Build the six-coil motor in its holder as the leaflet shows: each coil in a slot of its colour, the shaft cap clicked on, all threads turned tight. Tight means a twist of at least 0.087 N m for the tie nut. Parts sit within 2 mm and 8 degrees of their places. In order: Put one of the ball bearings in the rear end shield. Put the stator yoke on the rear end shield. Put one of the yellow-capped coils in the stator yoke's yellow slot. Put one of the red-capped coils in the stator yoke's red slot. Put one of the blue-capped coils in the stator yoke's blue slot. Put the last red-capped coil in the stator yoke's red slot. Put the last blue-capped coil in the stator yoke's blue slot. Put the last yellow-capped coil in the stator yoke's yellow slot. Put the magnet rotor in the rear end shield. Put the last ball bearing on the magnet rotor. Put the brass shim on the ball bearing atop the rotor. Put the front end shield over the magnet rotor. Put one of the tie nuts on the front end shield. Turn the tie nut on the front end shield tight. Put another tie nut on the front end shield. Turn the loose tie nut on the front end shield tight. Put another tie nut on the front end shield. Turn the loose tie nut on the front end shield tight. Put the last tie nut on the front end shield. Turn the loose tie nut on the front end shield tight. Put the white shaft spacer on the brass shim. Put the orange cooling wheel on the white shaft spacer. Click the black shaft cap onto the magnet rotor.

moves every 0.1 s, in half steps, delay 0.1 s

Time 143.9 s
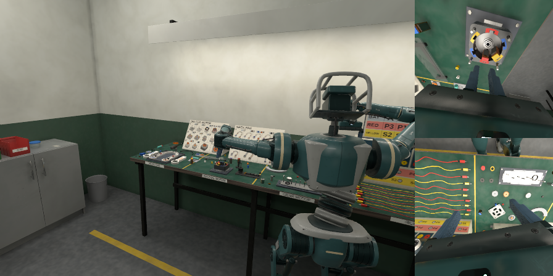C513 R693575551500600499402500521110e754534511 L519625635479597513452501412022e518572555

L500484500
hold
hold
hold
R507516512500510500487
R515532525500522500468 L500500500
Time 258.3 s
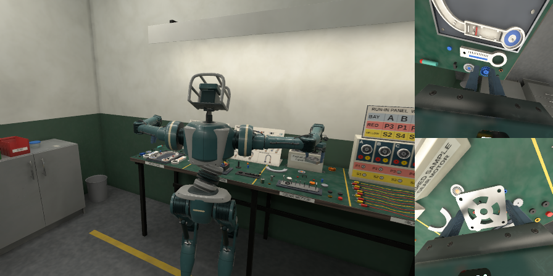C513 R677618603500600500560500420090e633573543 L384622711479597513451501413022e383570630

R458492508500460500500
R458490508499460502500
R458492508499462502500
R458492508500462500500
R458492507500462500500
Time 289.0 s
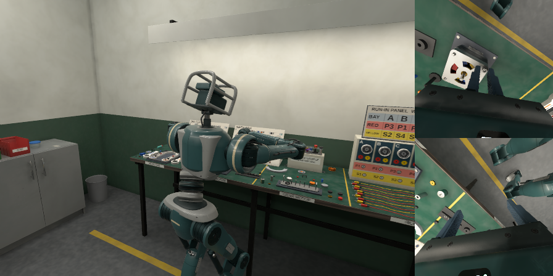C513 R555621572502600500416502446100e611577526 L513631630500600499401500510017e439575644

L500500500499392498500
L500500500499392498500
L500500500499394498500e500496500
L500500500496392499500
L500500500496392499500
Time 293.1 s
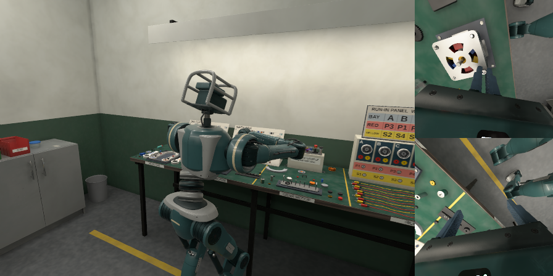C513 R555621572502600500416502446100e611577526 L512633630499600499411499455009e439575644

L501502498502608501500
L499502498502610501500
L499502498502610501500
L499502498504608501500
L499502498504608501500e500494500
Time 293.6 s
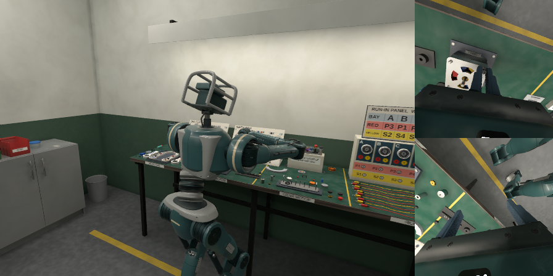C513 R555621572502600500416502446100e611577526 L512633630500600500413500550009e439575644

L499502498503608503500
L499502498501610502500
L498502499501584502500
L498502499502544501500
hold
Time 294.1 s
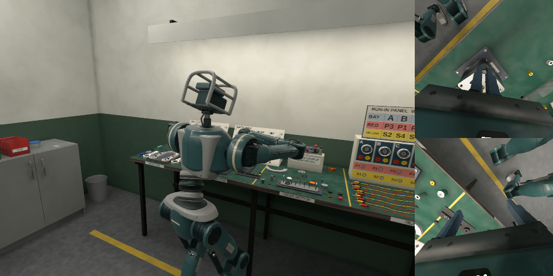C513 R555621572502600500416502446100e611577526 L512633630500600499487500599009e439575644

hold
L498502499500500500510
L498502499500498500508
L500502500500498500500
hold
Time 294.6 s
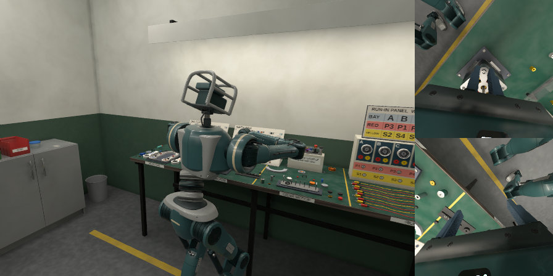C513 R555621572502600500416502446100e611577526 L512633630500600499492501600017e439575644

L500502500500492500500
L500502500500454500500
L500502500498414499500
L502502501498394499500e504496501
L502502501499390498500
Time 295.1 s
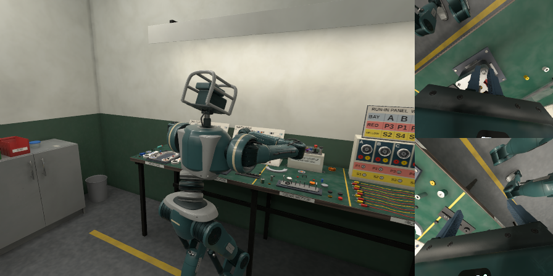C513 R555621572502600500416502446100e611577526 L512633630499600500462500593017e439575644

L502502501499388498500
L500502500497388497500
L501502502496388499500
L500502500498388499500e498498501
L499502498498390499500
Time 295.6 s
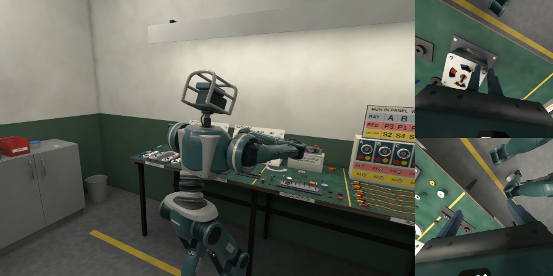C513 R555621572502600500416502446100e611577526 L512633630500600500402500517017e439576644

L499502498498390499500
L500500500497390497500
L501500502499390498500
L499500502499390498500e498498499
L500500500498390499500
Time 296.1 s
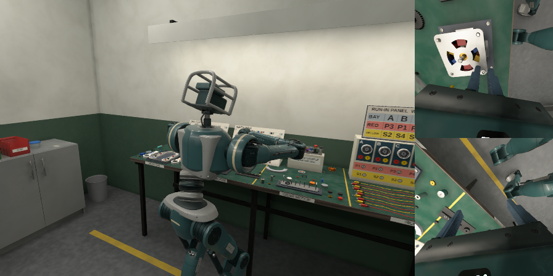C513 R555621572502600500416502446100e611577526 L512633630500600500433500426017e439576644

L500500500496388499500
L500502500497390497500
L502502501499390498500e500500500
L502502501498388499500
L502502501498388499500
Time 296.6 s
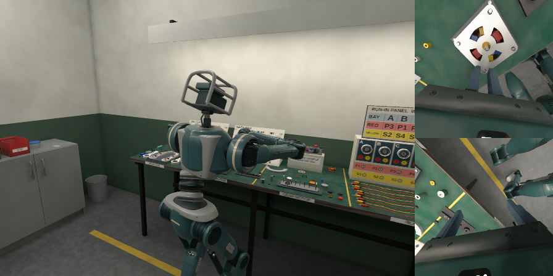C513 R555621572502600500416502446100e611577526 L512633630500600500526500403017e439576644

L500502500499390498500
L500502500499390498500e500496500
L500502500499388498500
L502502501496390499500
L502502501496390499500
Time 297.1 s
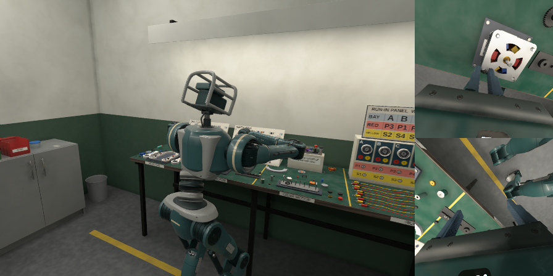C513 R555621572502600500416502446100e611577526 L512633630500600500592500462017e439576644

L501500502498388499500
L499500502498396499500
L500500500498436499500
L500500500500474500500
L500500500
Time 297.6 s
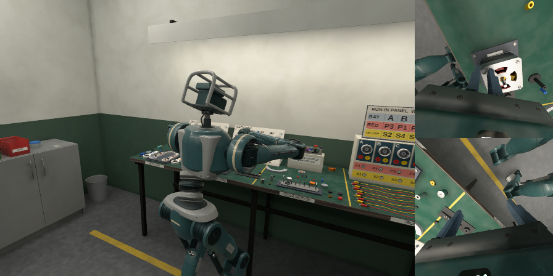C513 R555621572502600500416502446100e612577526 L512633630500600499583501555017e439578644

hold
hold
L500500500500502500483
hold
hold
hold
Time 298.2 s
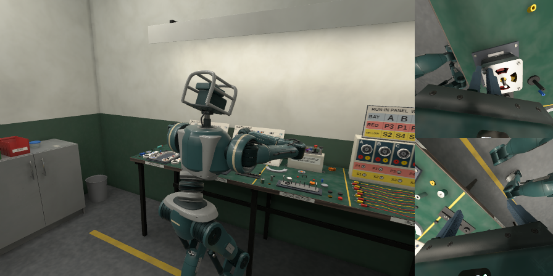C513 R555621572502600500416502446100e611577526 L512633630499600499583501556012e439578644

hold
hold
L500502500500524500500
L500502500502566501500e496492501
L500502500502598501500
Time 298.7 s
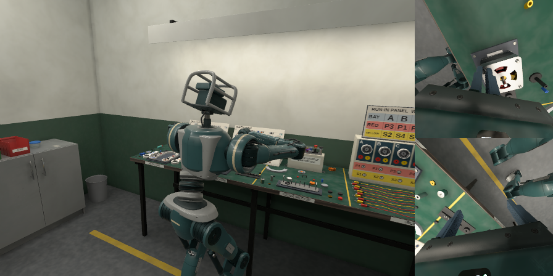C513 R555621572502600500416502446100e611577526 L512633630499600499589501546009e439578644

L500502500504608501500
L500502500504610501500
L500502500502612501500
L500502500502612501500
L500502500502610499500e496494499
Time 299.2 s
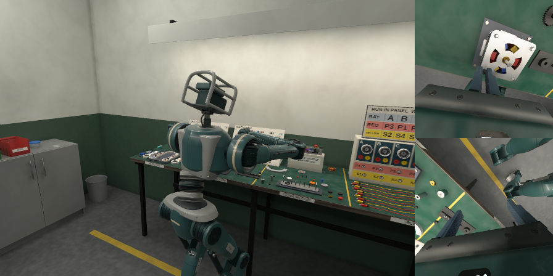C513 R555621572502600500416502446100e611577526 L512633630499600499587501451009e439577644

L500502500502612501500
L500502500502610501500
L500502500502612501500
L500502500502612501500
L501502498504610501500
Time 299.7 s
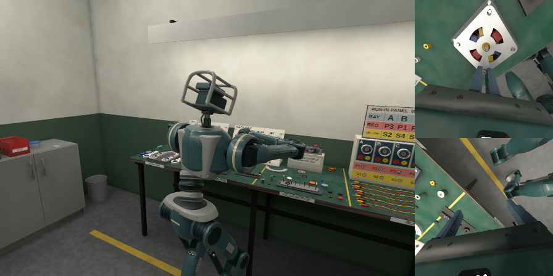C513 R555621572502600500416502446100e611577526 L512633630499600499505499400009e439576644

L501502498504610501500e502496501
L501502498502612501500
L501502498502612501500
L501502498502612501500
L501502498502610501500e500496500
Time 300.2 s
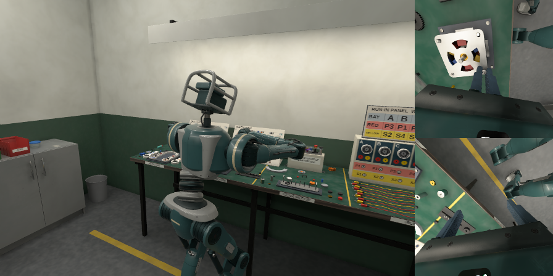C513 R555621572502600500416502446100e611576526 L512633630499600500418499442009e439576644

L501502498502610501500
L501502498502612501500
L501502498504612501500
L501502498504610501500
L501502498502612501500e500496500
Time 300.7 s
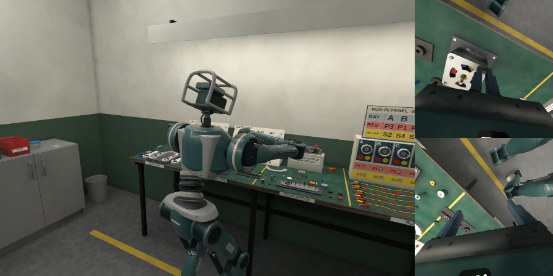C513 R555621572502600500416502446100e611576526 L512633630500600500408500538009e439575644

L501502498502610501500
L499502498502612501500
L499502498501612502500
L499502498501588502500
L500502500502544501500
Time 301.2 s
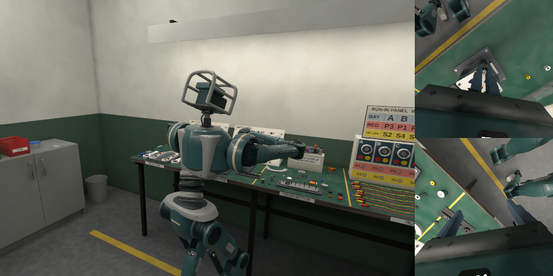C513 R555621572502600500416502446100e611576526 L512633630500600499481501598009e439575644

hold
hold
L498502499500500500510
L498502499500500500508
hold
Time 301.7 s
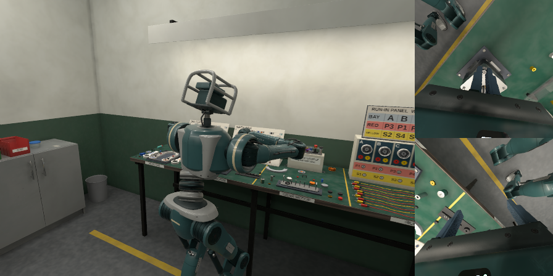C513 R555621572502600500416502446100e611576526 L512633630500600499493501600013e439575644

hold
L501502498500492500500
L501502498500454500500e504494501
L501502498498414499500
L502502501498392499500
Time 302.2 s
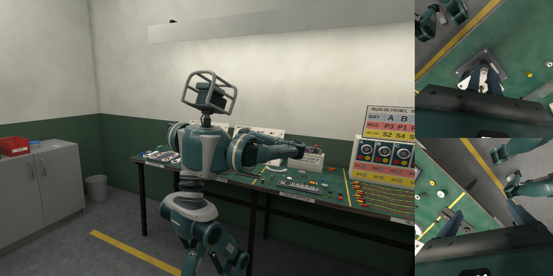C513 R555621572502600500416502446100e611577526 L512633630500600500480500598017e439575644

L502502501499388498500
L502502501499390498500
L499502502496390499500e500496500
L499502502496388499500
L498502499498390499500
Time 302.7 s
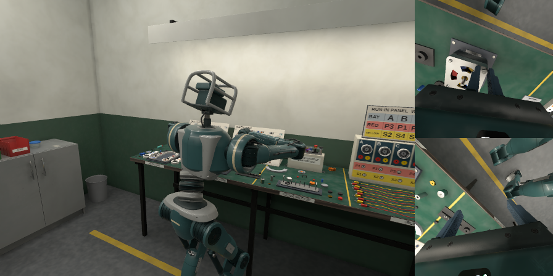C513 R555621572502600500416502446100e611577526 L512633630499600500404500527017e439575644

L499502498499390498500
L501502498497390497500
L502500501497388497500
L501500502498390499500e502500501
L500502500498390499500
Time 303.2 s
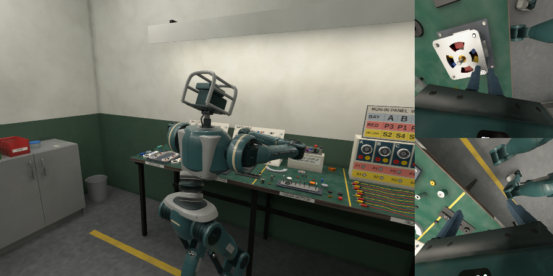C513 R555621572502600500416502446100e611577526 L512633630500600499426499433017e439576644

L500500500499390498500
L500500500499388498500e500498500
L499502502498388499500
L500502500496388499500
L502502501497390497500
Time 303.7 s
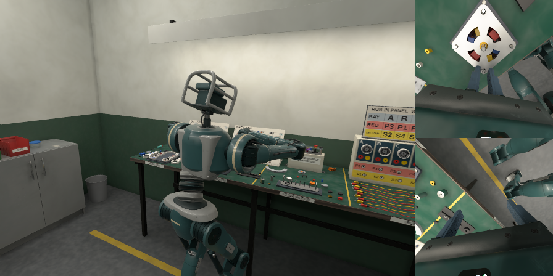C513 R555621572502600500416502446100e611577526 L512633630499600500507500400017e439576644

L502502501499390498500
L500502500498390499500e502496501
L500502500498388499500
L500502500499388498500
L501502498499390498500
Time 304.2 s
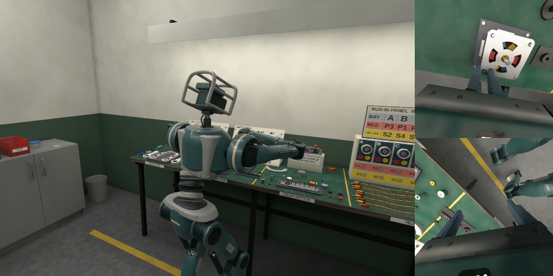C513 R555621572502600500416502446100e611577526 L512633630500600500592500462017e439576644

L501502498496390499500
L500502500496390499500
L500502500496396499500e500498500
L500502500498434499500
L501502498500474500500
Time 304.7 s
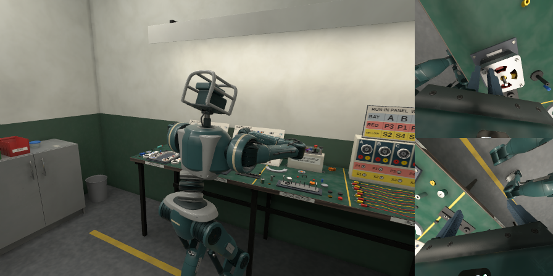C513 R555621572502600500416502446100e611577526 L512633630500600499585501553017e439577644

hold
hold
hold
L500502500500502500483
hold
hold
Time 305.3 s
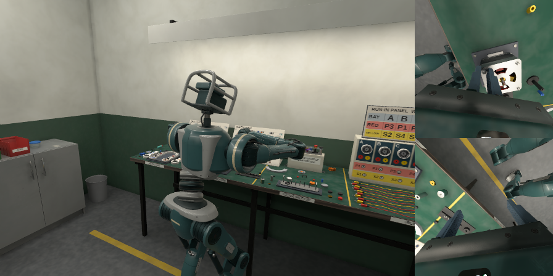C513 R555621572502600500416502446100e611577526 L512633630500600500582500557010e439577644

hold
L500502500500524500500
L500502500500568500500
L500502500502600501500
L500502500502610501500
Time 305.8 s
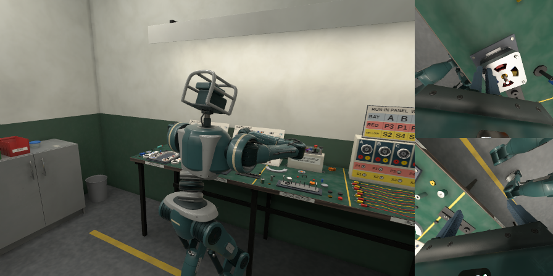C513 R555621572502600500416502446100e611576526 L512633630500600500596500529009e439577644

L500502500504612501500
L500502500504614501500e502492501
L500502500504614501500
L500502500502614501500
L500502500502612501500
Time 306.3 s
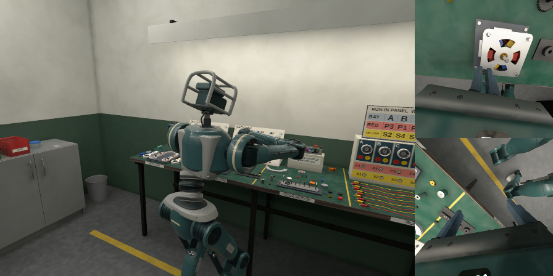C513 R555621572502600500416502446100e611577526 L512633630499600500576500435009e439576644

L500502500502612501500
L500502500502612501500
L500502500504612501500
L500502500504612501500e502492501
L501502498504612501500
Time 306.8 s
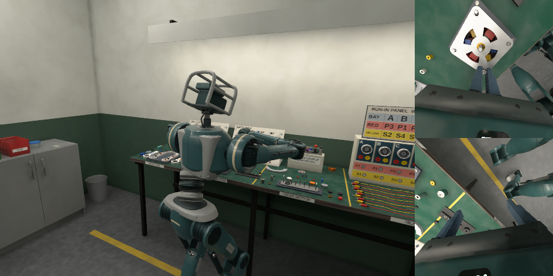C513 R555621572502600500416502446100e611577526 L512633630499600499486499401009e439576644

L501502498502612501500
L501502498502612501500
L501502498502612501500
L501502498502612501500
L501502498502612501500
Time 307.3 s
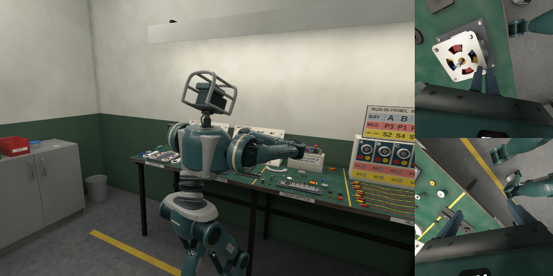C513 R555621572502600500416502446100e611577526 L512633630499600499409499459009e439576644

L501502498502612501500e496494501
L501502498504612501500
L501502498504614501500
L501502498502612501500
L501502498502612501500
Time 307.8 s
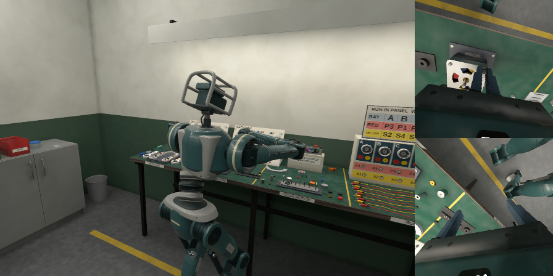C513 R555621572502600500416502446100e611577526 L512633630499600500417499555009e439575644

L501502498502612501500e500492500
L500502500502612501500
L500502500502588501500
L500502500502544501500
hold
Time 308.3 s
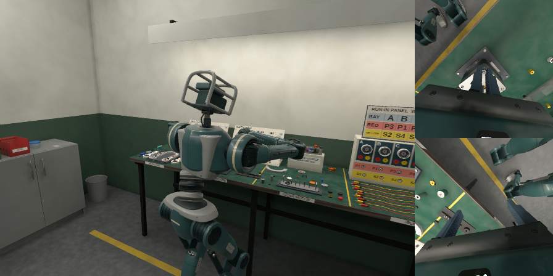C513 R555621572502600500416502446100e611577526 L512633630500600499490501599009e439574644

hold
L500502500502502501510
L500502500502500501508
L501502498500500500500
hold
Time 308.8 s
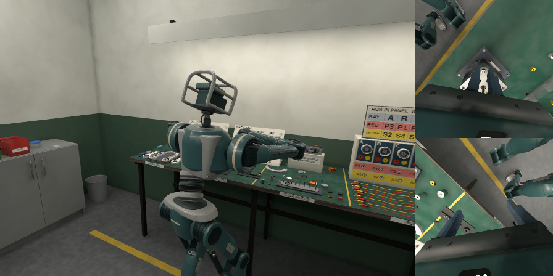C513 R555621572502600500416502446100e611577526 L512633630499600500492500600017e439574644

L500502500500492500500
L500502500500454500500
L500502500499414498500
L500502500499394498500
L499502502498390499500
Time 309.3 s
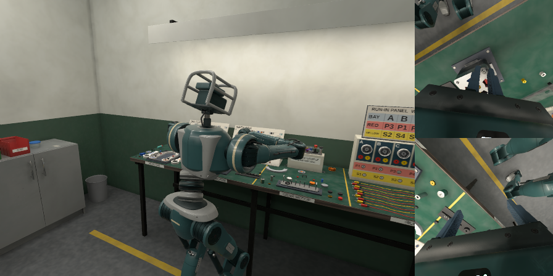C513 R555621572502600500416502446100e611577526 L512633630500600500453500588017e439575644

L502502501498388499500e499496502
L501502502499388498500
L502502501499390498500
L500502500497390497500
L500502500497390497500
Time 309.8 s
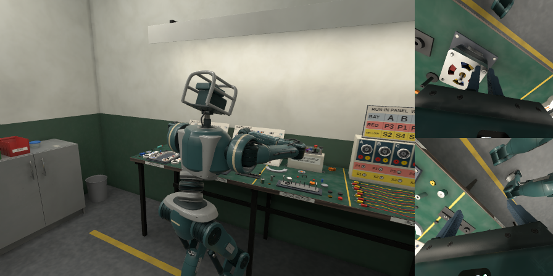C513 R555621572502600500416502446100e611577526 L512633630500600500400500508017e439575644

L500502500496388499500
L500502500496390499500e500498500
L501502498498390499500
L501502498499390498500
L500502500499390498500
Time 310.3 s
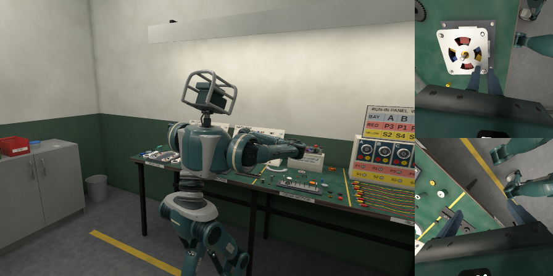C513 R555621572502600500416502446100e611576526 L512633630499600500433499426017e439575644

L500502500497390497500
L502502501497388497500e500496500
L502502501498390499500
L502502501498390499500
L500502500499390498500
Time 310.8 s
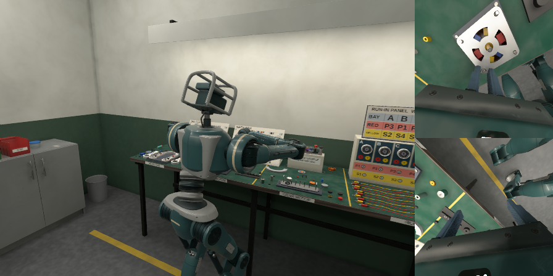C513 R555621572502600500416502446100e611577526 L512633630499600500536500407017e439576644

L500502500499388498500
L502502501499388498500
L501502502496388499500e500500500
L500502500496390499500
L500502500498390499500
